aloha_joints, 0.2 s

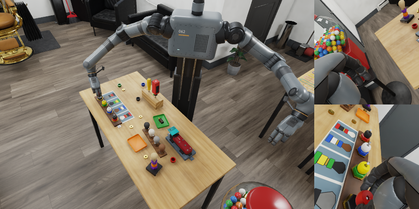R joints -36 60 11 60 126 -59 -103, 155 -654 70, 0 0 -100, 87 49 0, 23, tips 17 27 123, 25 66 124, 6 67 124, -14 43 57. L joints 1 62 6 95 86 -69 -40, 517 470 284, 0 0 -100, -77 64 0, 58, tips 17 -10 124, 27 -84 125, 6 -85 125, -13 -40 66. Torso joints 837. Base. Camera 1205 -6 1064, -71 -13 -69, -19 98 1
[0.011, 1.079, 0.104, 1.662, 1.493, -1.207, -0.705, 0.61, 0.017, -0.010, 0.124, 0.027, -0.084, 0.125, 0.006, -0.085, 0.125, -0.013, -0.040, 0.066, -0.621, 1.051, 0.190, 1.042, 2.198, -1.025, -1.803, 0.24, 0.017, 0.027, 0.123, 0.025, 0.066, 0.124, 0.006, 0.067, 0.124, -0.014, 0.043, 0.057, 0.837, 0.000, 0.000, 0.000]

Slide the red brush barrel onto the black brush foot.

[0.011, 1.079, 0.104, 1.661, 1.493, -1.207, -0.705, 0.61, 0.017, -0.010, 0.124, 0.027, -0.084, 0.125, 0.006, -0.085, 0.125, -0.013, -0.040, 0.066, -0.599, 1.041, 0.182, 1.018, 2.189, -1.031, -1.812, 0.09, 0.018, 0.040, 0.120, 0.025, 0.060, 0.123, 0.006, 0.058, 0.122, -0.013, 0.043, 0.057, 0.837, 0.000, 0.000, 0.000]
